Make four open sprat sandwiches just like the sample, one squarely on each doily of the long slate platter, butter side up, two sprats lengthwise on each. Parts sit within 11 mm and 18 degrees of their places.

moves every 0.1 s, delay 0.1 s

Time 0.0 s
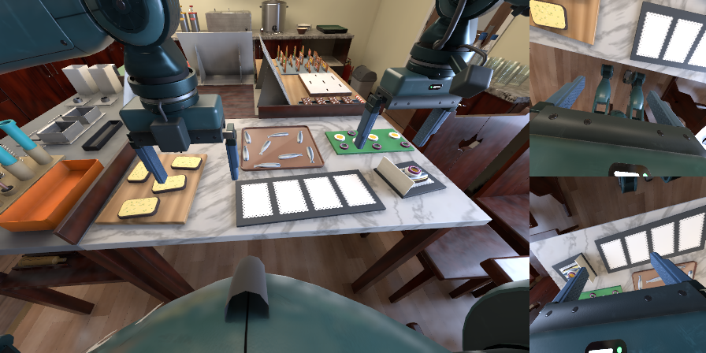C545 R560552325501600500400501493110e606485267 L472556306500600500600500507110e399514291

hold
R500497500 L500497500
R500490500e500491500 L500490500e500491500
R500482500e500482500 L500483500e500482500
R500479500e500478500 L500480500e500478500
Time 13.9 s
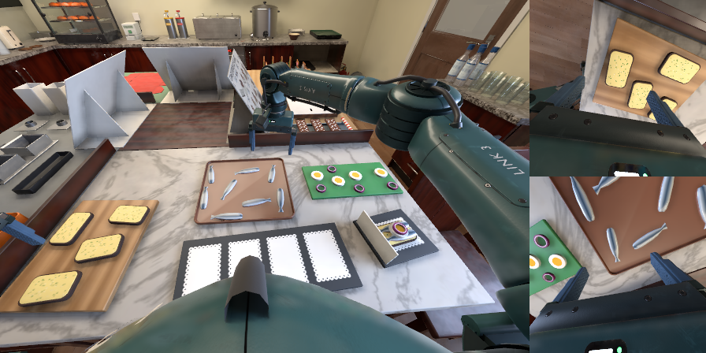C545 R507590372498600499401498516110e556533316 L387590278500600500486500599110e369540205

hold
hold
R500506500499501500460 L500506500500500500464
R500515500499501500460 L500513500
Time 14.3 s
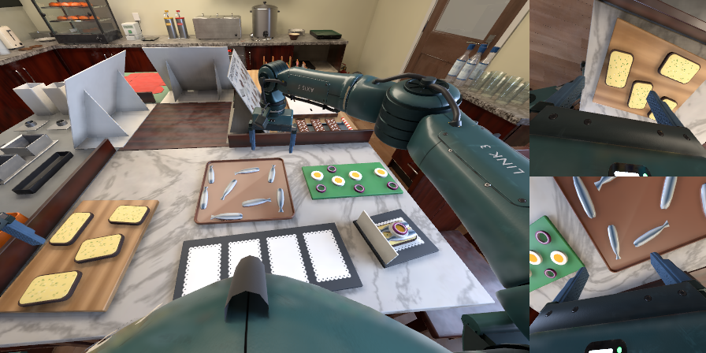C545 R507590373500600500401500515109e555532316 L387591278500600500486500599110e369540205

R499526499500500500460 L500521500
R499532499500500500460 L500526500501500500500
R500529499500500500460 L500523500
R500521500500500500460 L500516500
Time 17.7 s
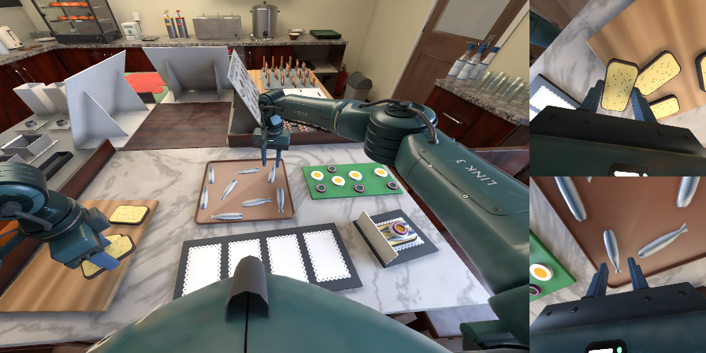C545 R507606373500600499401500516034e553541316 L419602291499600500425499566049e365538239

L563505498500464499500e523500568
L562507493499466498500e530506565
L560509491499467499500e537508564
L549508491500473499500e538507551
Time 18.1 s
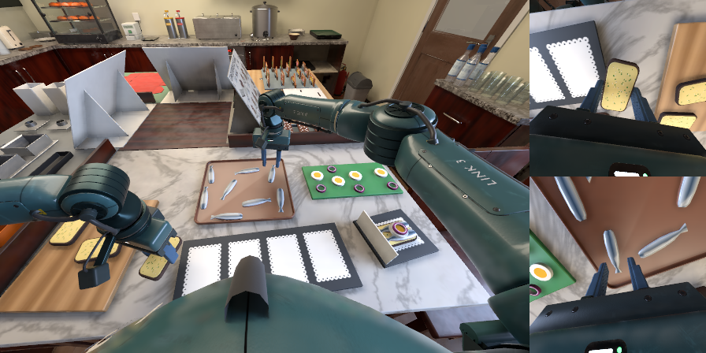C545 R507606373500600499401501516034e553541316 L446603291500600500402499520049e375538270

L538505492500480499500e532506537
L523502494500487499500e521505521
L512500497500493499500e512504510
R500500500 L505500499500497499500
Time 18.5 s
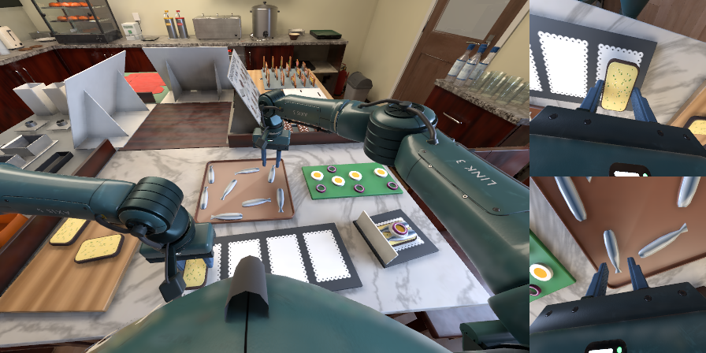C545 R507606373500600499401500516034e553541316 L463606288499600500401499489049e388541287

L502500500
L501500500
hold
L500500500
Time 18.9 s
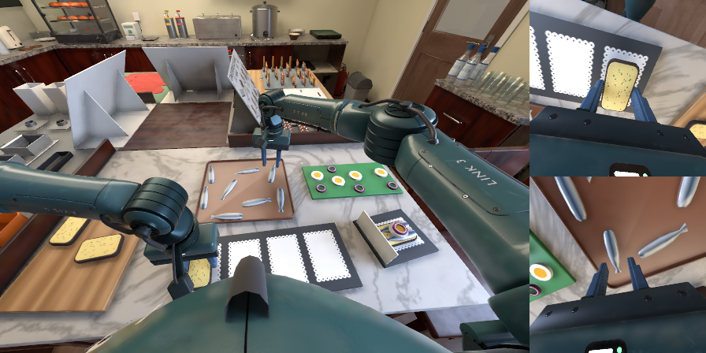C545 R507606373500600499401500516034e553541316 L464606288500600501401500487049e389542288

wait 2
R503509501500501500500 L498509501
R506517503 L497517502
R505519503500501500500 L497518502
R502514502 L498514501
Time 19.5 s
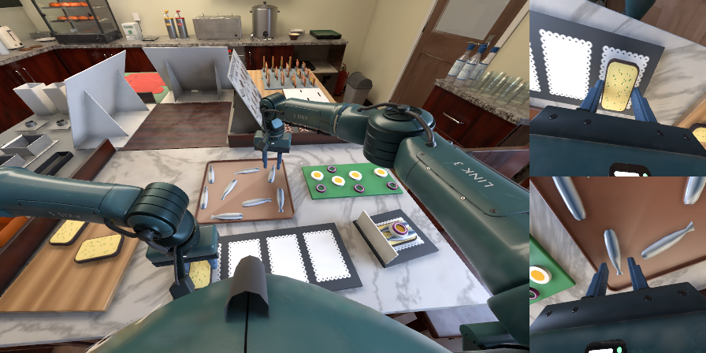C545 R508610373500600499401501517034e554543316 L464609288500600500401500487049e389544287

R501508500 L500508500
R500504500500500500481 L500504500500500500517
R500502500
hold
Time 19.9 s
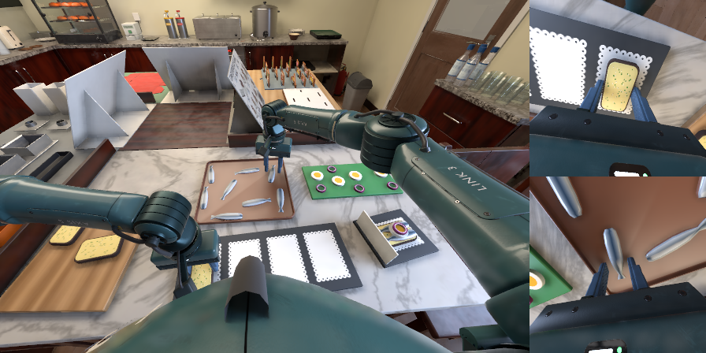C545 R508613374500600500401500517032e553545316 L463614288500600500401500487053e389546287

hold
hold
hold
R502500500500500500494 L500498500
